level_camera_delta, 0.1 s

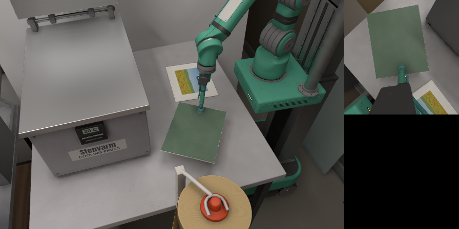R 99 917 793, -6 98 -20, -96 0 28, 0. Camera 990, -1 76 65, 100 2 0

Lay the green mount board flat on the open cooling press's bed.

R500498500498500501500
